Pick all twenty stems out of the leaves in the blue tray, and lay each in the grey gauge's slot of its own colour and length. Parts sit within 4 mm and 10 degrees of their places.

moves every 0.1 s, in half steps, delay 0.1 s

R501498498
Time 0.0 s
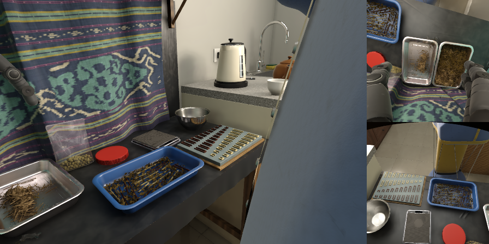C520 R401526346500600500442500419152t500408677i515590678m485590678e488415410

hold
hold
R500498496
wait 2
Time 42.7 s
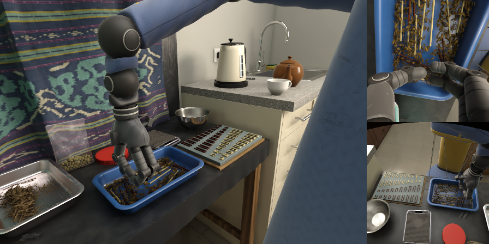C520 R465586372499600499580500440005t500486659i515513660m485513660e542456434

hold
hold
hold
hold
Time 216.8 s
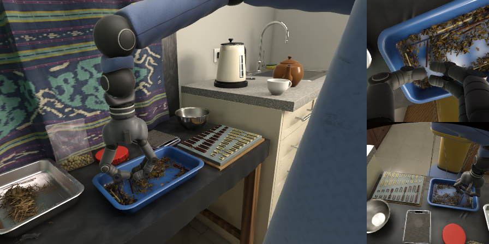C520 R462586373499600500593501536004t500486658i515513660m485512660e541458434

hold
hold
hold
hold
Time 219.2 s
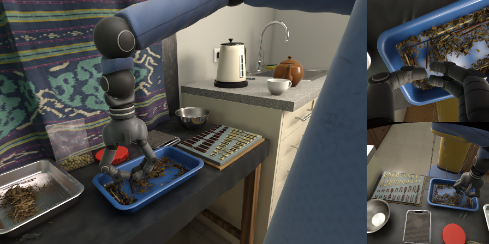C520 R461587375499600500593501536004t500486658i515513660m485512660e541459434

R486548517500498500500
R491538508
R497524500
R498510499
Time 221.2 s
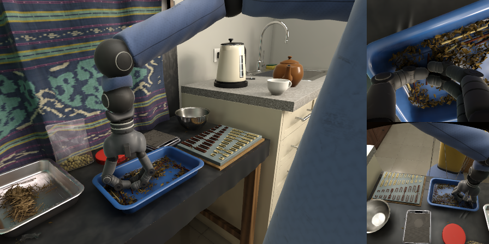C520 R459597378499600500593501537000t500490659i515508660m485509660e540466435

R498482499t500504498i500496498m500497498
R502464501
R511444511500498500500t500503498
R527434527498496499500i500497499m500497499
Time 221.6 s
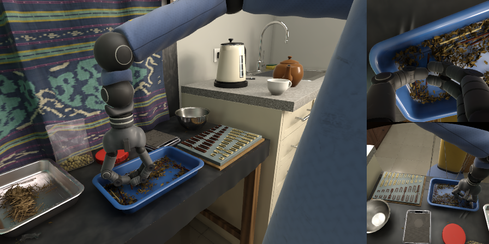C520 R459592379499600500593501537000t500490659i515508660m485509660e541464435

R552448554497492498500m500498499
R572470580497488498500
R584484594495486496500e606482550
R584484594495484496500t500503499e608480544
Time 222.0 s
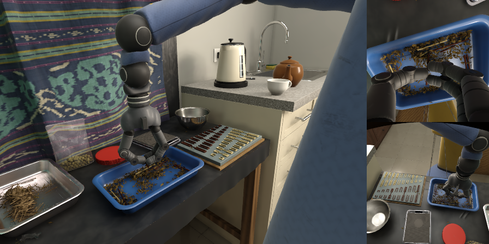C520 R471583392500600498590501543000t500489659i515508661m485508660e555456442

R584486591495484496500e607482538
R582490590494486495500e604486533
R581492591494486495500
R581496591497486495500
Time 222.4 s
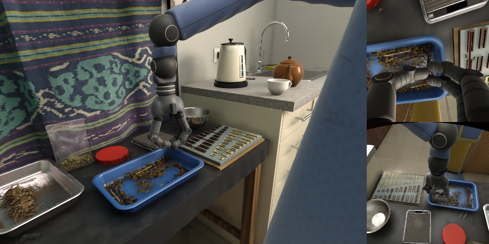C520 R489581412503600493585501553000t500490659i515508661m485509661e578452450

R584502591497486495500
R582504590495486496500
R582508593497486495500e577498512
R582508593497484495500e566494506
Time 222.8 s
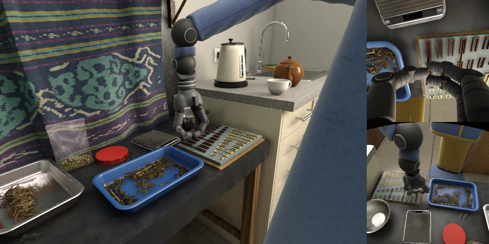C520 R507582432506599490579502562000t500490659i515508661m485509661e598452455

R576508585498486496500e558498505
R569508574498488496500e550502504
R552506554500490497500
R533502536500494497500
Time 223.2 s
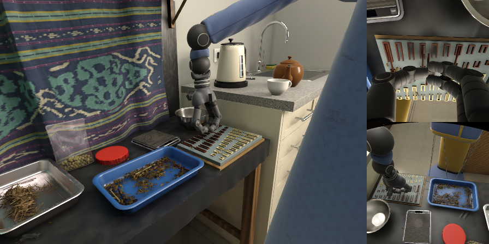C520 R521584447509599488573501568000t500490659i515508661m485509661e611451456

R515500517
hold
hold
hold
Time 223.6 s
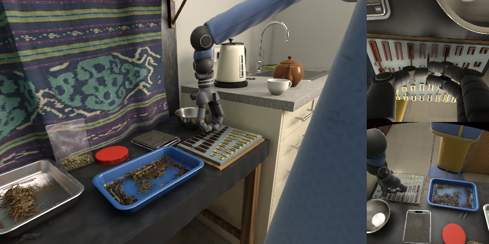C520 R526585453510599488571501570000t500490659i515508661m485509661e614451456

hold
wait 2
R505500504
R508506509
R507516513502500501500
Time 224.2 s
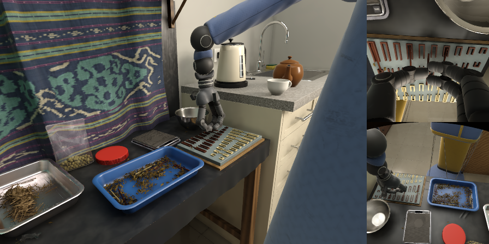C520 R527585453511599488571501570000t500490659i515508661m485509661e614451456

R506524512
R501518508
R498510503
R496502499
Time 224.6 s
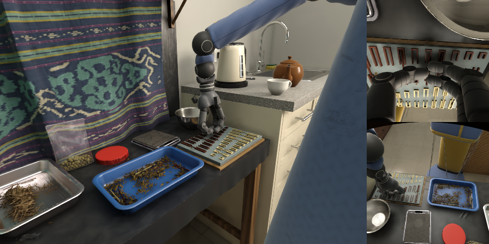C520 R527590456510599489571501570000t500490659i515508661m485509661e615454457

R496498499
hold
hold
hold
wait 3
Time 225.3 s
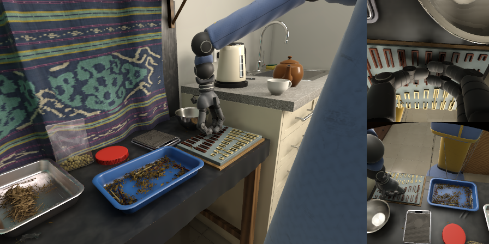C520 R527590456510599489571501570000t500490659i515508661m485509661e614454457

hold
Rt500502499i500498499m500499499
Rt500499499i500501499m500501499
Rt500497499i500503499m500503499
Rt500496500i500504500m500504500
Rt500497500i500504500
Ri500502500
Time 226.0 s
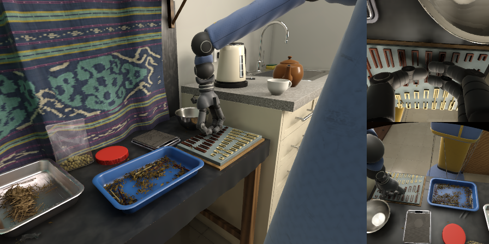C520 R527590456510599489571501570001t500487658i515511660m485511660e614454457

hold
hold
hold
R495482493
R490468484502508501500
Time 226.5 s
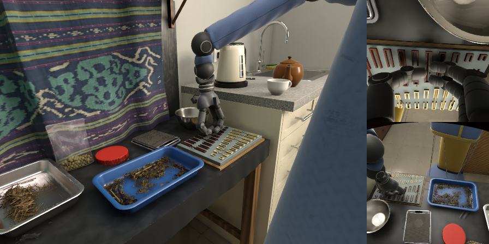C520 R527590456510599489571501570004t500486658i515512660m485513660e614454457

R468468457504524501500
R446478430508540503500e479504501
R426484409509552505500e463510502
R421484403509558505500e453514501
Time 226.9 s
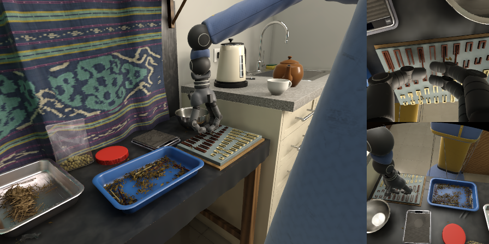C520 R518584446506599491584500554004t500486658i515512660m485513660e612452456

R418486397509560505500e437516499
R418486397509562505500e425512495
R419490396510562503500
R418494397512560501500
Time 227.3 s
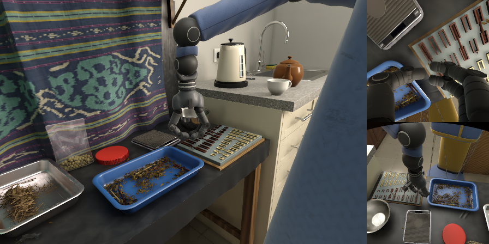C520 R501582425500600497599500513004t500486658i515512660m485513660e599454455

R416496396510560500500
R416498396510562500500e372508463
R416504396510562497500
R418506397511562496500
